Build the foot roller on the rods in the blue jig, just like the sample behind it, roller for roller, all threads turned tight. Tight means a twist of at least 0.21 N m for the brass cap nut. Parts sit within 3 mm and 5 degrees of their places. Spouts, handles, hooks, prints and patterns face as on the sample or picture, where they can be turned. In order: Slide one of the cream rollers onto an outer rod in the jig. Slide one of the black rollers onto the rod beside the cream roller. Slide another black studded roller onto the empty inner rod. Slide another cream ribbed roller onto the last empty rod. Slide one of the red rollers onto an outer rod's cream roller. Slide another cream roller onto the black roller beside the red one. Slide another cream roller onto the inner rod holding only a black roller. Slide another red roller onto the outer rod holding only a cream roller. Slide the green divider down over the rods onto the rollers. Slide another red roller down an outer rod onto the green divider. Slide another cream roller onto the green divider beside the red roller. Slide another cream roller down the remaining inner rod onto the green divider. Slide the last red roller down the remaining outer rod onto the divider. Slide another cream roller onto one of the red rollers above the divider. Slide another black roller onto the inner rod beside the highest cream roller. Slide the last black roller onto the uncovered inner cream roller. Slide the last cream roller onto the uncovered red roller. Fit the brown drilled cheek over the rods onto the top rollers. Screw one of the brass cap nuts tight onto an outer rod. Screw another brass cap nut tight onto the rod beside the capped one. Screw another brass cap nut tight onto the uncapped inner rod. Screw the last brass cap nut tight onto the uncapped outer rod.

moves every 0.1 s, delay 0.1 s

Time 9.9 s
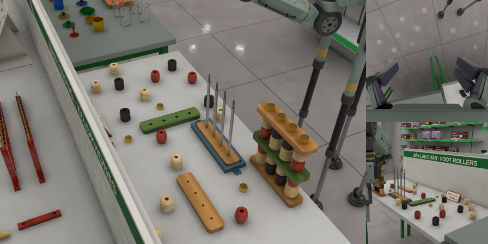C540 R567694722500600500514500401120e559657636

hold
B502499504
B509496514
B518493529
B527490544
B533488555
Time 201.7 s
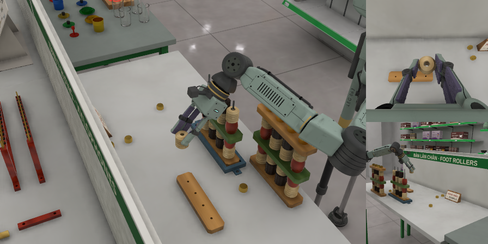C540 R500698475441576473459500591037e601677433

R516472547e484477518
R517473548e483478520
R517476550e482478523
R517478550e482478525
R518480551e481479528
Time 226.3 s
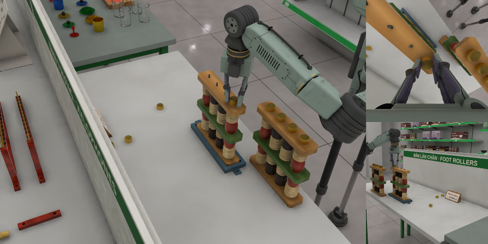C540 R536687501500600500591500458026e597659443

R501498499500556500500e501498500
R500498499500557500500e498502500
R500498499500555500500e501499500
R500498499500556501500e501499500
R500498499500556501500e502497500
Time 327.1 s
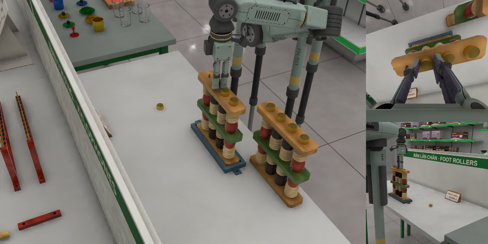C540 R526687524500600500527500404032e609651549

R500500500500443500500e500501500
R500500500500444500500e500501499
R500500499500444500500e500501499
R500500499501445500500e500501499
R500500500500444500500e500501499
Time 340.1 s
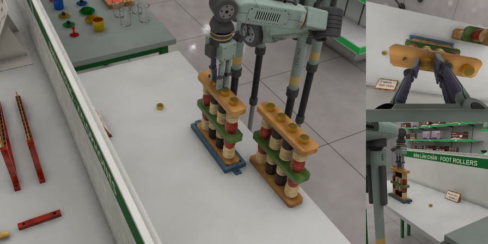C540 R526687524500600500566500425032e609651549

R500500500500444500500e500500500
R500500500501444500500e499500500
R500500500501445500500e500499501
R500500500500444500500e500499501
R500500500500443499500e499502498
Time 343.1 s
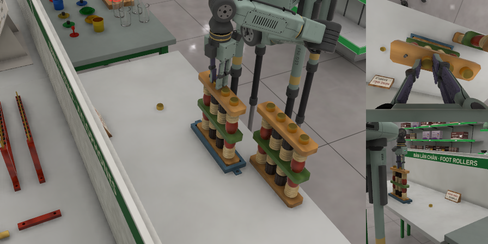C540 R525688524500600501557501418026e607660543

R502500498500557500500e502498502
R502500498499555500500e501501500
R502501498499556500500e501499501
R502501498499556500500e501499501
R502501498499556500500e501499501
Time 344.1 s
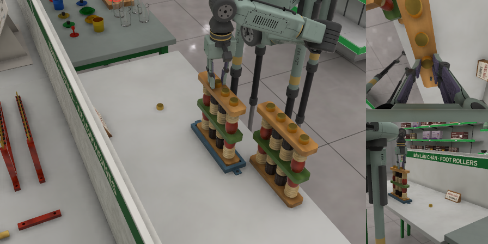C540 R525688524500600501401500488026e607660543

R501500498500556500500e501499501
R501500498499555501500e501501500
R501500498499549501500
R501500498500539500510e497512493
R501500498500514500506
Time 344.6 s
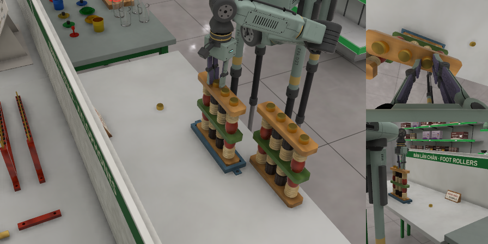C540 R525688524500600500441500581026e606663542

R501500499500490500500
R500500500500468500500e504487508
R500500500500454500500e506479513
R500500500500448500500
R500500500500447500500e504477514
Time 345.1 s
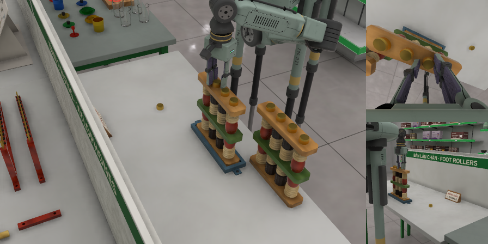C540 R526688524500600501418500558032e608658545

R500500500500447500500e503484510
R500499500500447500500e501491506
R500500500500447500500e500500501
R500500500500447500500e500499501
R500500500500446500500e500499500
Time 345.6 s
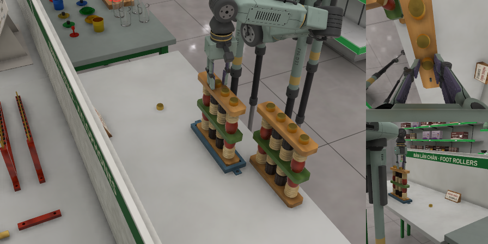C540 R526688524500600500406500465032e609651549

R500500500500446500500e500500499
R500500500500446500500e499502498
R500500500501446500500e499503498
R500500500501446500500e499502499
R500500500500447499500e500498501
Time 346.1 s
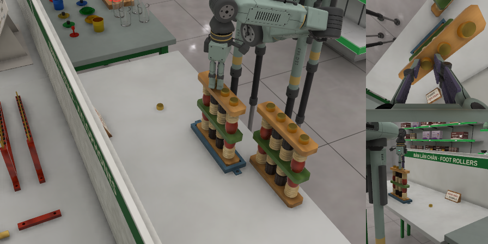C540 R526688524499600500478500402032e609652548

R500500500500447499500e499499500
R500500500500446500500e500499501
R500500500500447500500e501501500
R500500500500448500500e500501499
R500500499500453500500e500500500
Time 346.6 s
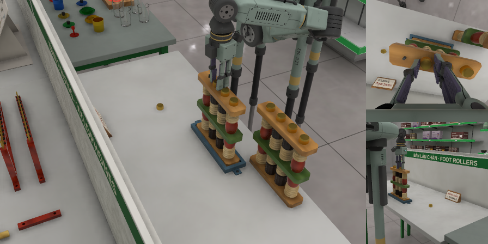C540 R526688524500600500576500435032e609652549

R500500500500464500468
R500500500500486500500
R500500500500511500500
R501500499500532500500
R501500499500546500500e497520487
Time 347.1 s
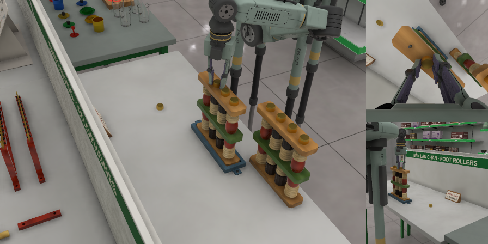C540 R525688524500600500593501462027e609652548

R501500499500554500500
R501500499500555500500e498514492
R501500498500554500500e499506497
R502500498499554500500e501501500
R502500498499555500500e501503499
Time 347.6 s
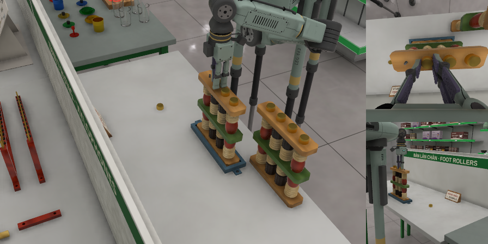C540 R525688524500600501527501404026e607660543

R502500498500554500500e501498501
R501500498499555500500e501499501
R502500498499554500500e501499501
R501500497499555500500e500503499
R501500497499555500500e501501500
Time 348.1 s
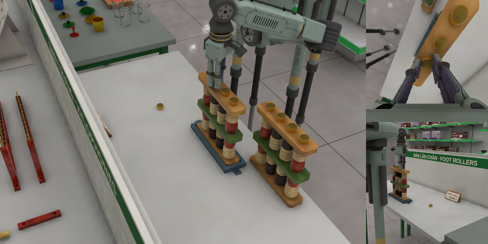C540 R525688524500600501435501424026e607660543

R501501498499554501500e502498502
R502500498499554501500e502500501
R502500497499554500500e502498502
R501500497499555500500e500504498
R501500498499554500500e501501500
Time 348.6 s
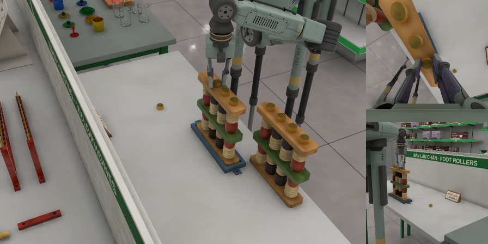C540 R525688524500600501401500512026e607660544

R501500498499553500500e500504498
R501500498500548501500e498510495
R501500498500540501500
R501500498500525500500
R501500498500509500500
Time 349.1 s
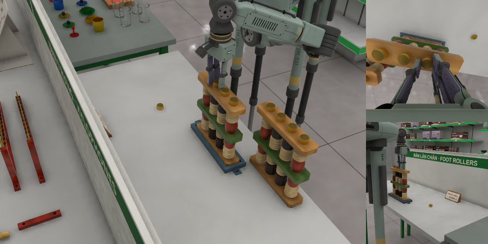C540 R526688524500600501446499584026e606664541

hold
hold
R500500500500500500500
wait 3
R501500499500492500510e506485509
R501501498500482500506e508476514
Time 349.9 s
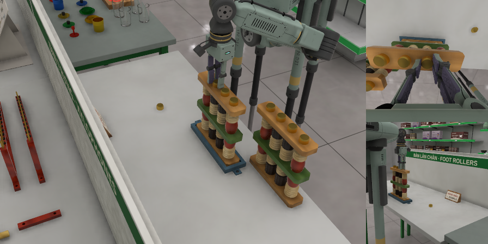C540 R525688524500600501452499588026e606665541

R501501499499467500500
R500500499500454500500
R500500500500448500500
R500500500500447500500e503481512
R500500500500448500500e502488508
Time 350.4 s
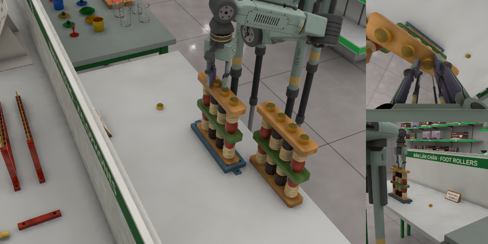C540 R526688524500600500409500540032e609655547

R500500500500446500500e500498501
R500500500500447500500e500503498
R500500500500448500500e500499501
R500500500500453500500e500499501
R500499500500463500468e499502498
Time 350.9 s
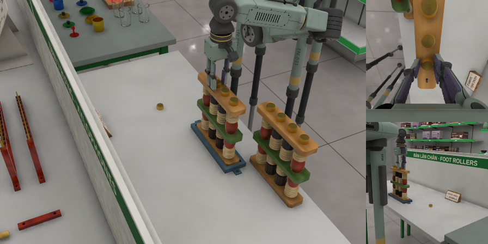C540 R526688524500600500415500447032e609652549

R500500500500486500500
R500500500500511500500
R500500500500533500500e497515490
R500500500500547500500
R500501500500552500500e496517490
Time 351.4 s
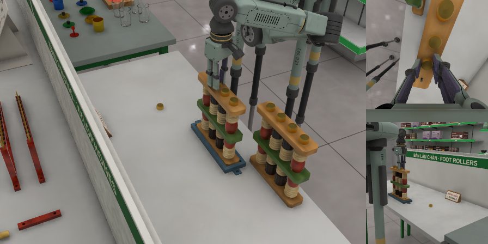C540 R526688524500600500420500440027e608656546

R500501500500551500500e498505497
R501500500500487500500e501498501
hold
hold
R501500499
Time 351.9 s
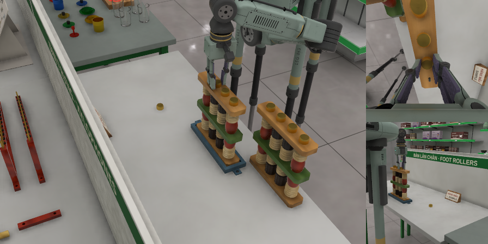C540 R525688524499600500406499467026e608660544

hold
R501499499500500500500
R501498498500505500500
R501498498500510500500
R501498499499513500500e499501499
R501499499499513500500e501494503
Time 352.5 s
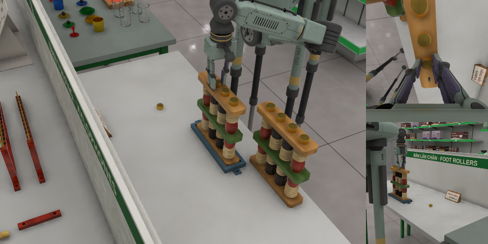C540 R526688524499600501404500474026e607661543

R501498499499511500500e502491505
R501498499499509500500e501493504
R500499499500508500500
R500499499500506500500
hold
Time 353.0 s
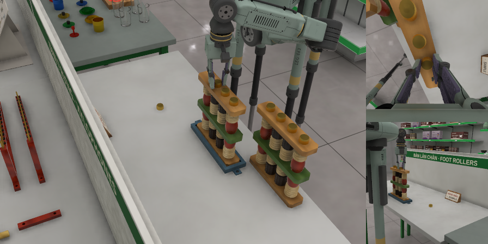C540 R526688524500600501401500489026e608659544

hold
R501499499499503500500
R500499499499505500500
R500499498500505500500
R500499498500504500500
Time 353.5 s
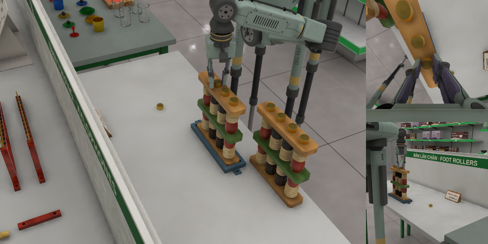C540 R526688524500600500400500495026e608660543

hold
R501499499
hold
hold
R500500500500500500500
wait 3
R500500500500500500510
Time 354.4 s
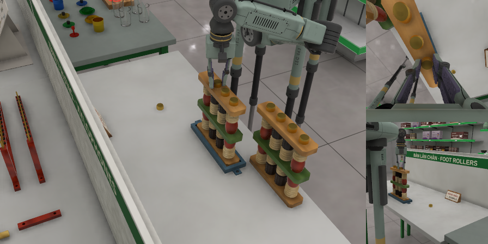C540 R526688524500600501400500499026e607661543

R500500500500500500507
hold
hold
hold
R500493499
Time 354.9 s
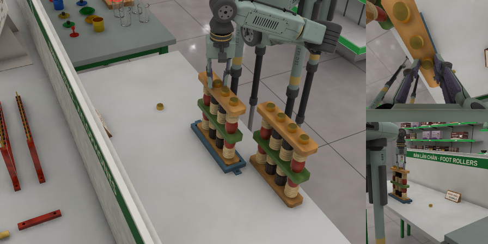C540 R526688524500600501400500499033e607661543

R500485499
R498482499499498500500
R496484500499494500500
R489488500500486500500e490484504
R481491500500477500500e485480504
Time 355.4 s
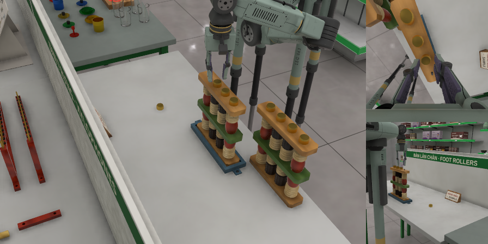C540 R524681524499600500400499492033e605657544

R477493500500471500500e482480504
R476494500500468500503e481481504
R476500503500465500500e481490500
R475508509500462500500e483498496
R476518515499458500500e485507491
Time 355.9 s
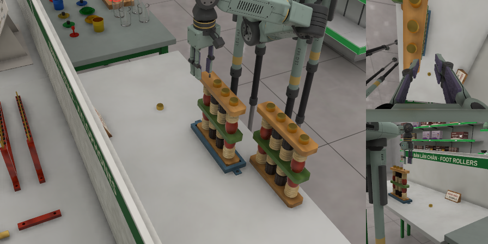C540 R512679525500600500421500439036e596648545

R477523519499455500500e488508492
R477528523500454501500e488511491
R478530524500454501500e487511491
R479532525500453500503e486514489
R479534527500452500500e484512491
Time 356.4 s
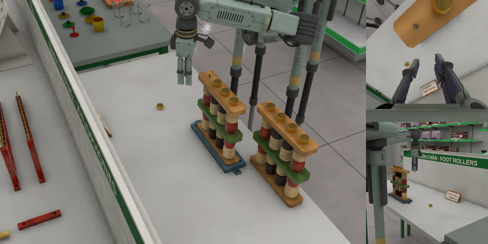C540 R500692536500600499491499400036e588652541

R479536527500453501500e483516490
R480536528500453501500e482515491
R480537528500453501500e480515491
R480538529500452500500e478513493
R480539529501452500500e476518492
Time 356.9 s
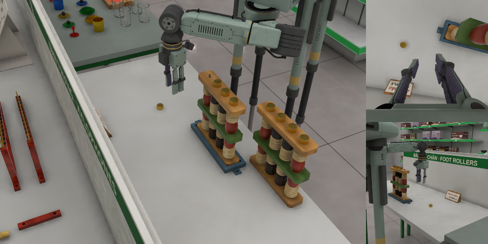C540 R489712551500600499570499428039e578660536

R481538528500454501503e475517494
R482537528500455501500
R484535527500458501500
R486530523500464501500
R489523518500472501500
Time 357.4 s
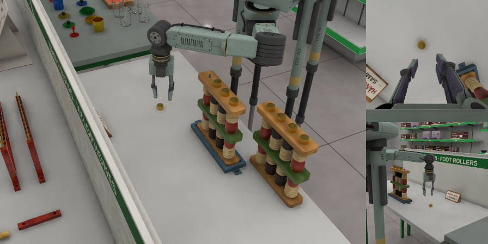C540 R479732565501600499600499501042e564666534

R492516512500480501500e487498502
R495510508501487500500
R498505504501493500500
hold
hold
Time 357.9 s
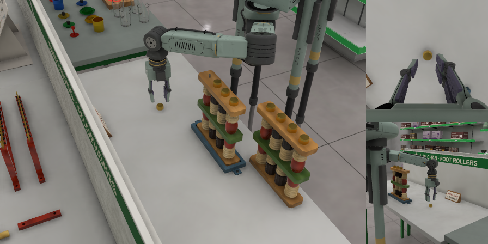C540 R476738570501600500596499528042e558666534

hold
hold
R500506500
R499512500
R499519501
R500521501
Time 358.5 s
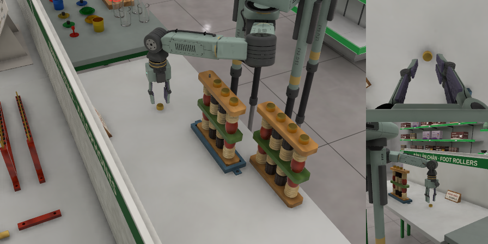C540 R476742570500600500596500528042e557668534

R500518500
R500511500500500501460
R500505500499500501460
R500501500499500500460
R500500500500500500462
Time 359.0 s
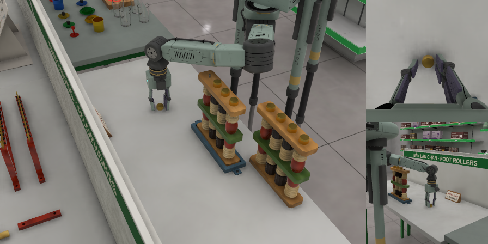C540 R476749571500600500596500528038e557671533

hold
hold
hold
hold
R500498500e499495502
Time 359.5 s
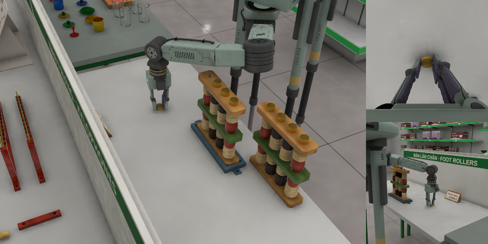C540 R476748571500600500596500528027e557671533

R500492499
R501483499500499500500
R505470496500494500500
R511459493500489500500e517488501
R516452489500484500500e524491500
